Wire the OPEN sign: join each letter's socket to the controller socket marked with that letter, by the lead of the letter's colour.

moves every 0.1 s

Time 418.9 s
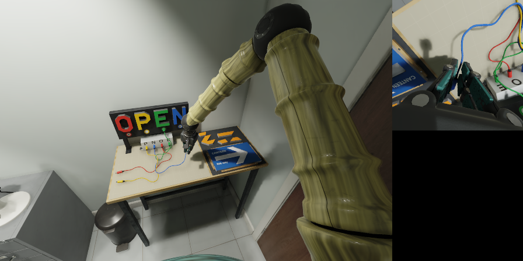C539 R488663416493598519408486537011e549513355

R484485537505467492500e515520512
R484486538506468492500e508519510
R485489539507471494500e503519509
R487493538508475496500e501519509
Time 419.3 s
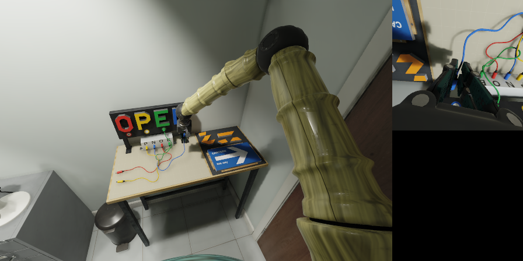C539 R481657433494597524401497489011e554523360

R490497532506484498500e500517508
R493500523503493499500e498514506
R497501512
hold
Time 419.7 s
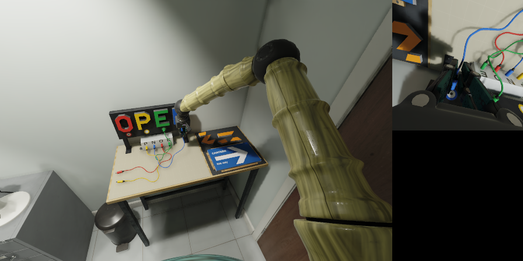C539 R478657444493596527403500474011e554529363

R499499499
hold
hold
hold
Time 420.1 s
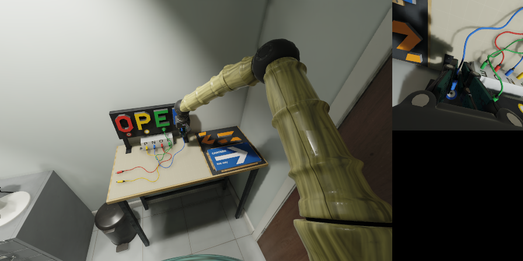C539 R478657444493596528403500474011e553529363

R497499502499500500500
R495499505498500500500
R496500506
R498501506
